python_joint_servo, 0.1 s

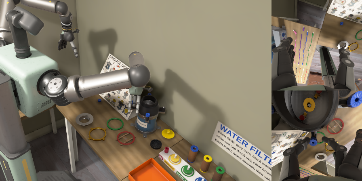R joints 117 49 -124 105 -72 13 -73, 524 -307 201, 1 1 -100, -82 -58 -1, 33, tips 0 -28 146, 23 102 129, 0 22 147, -23 103 129. L joints 140 41 -126 114 -75 33 -114, 477 237 348, 0 0 -100, 0 -100 0, 126, tips 0 76 145, 23 -74 147, 0 -74 147, -23 -74 147. Torso joints 775. Base. Camera -437 -1032 1201, 64 48 -60, 64 -76 7
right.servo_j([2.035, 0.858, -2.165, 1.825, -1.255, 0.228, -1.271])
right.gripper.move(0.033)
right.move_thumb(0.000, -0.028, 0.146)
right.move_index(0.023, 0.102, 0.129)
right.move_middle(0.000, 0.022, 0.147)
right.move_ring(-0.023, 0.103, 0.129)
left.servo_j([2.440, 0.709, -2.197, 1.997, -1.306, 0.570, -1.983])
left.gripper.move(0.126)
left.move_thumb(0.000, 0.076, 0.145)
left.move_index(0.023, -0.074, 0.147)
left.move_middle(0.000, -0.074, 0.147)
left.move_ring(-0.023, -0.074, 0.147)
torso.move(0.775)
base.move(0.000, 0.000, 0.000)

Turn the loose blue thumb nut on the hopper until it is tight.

right.servo_j([2.041, 0.876, -2.171, 1.828, -1.263, 0.226, -1.287])
right.gripper.move(0.018)
right.move_thumb(0.000, -0.017, 0.143)
right.move_ring(-0.023, 0.102, 0.129)
left.servo_j([2.442, 0.710, -2.196, 2.000, -1.306, 0.571, -1.980])
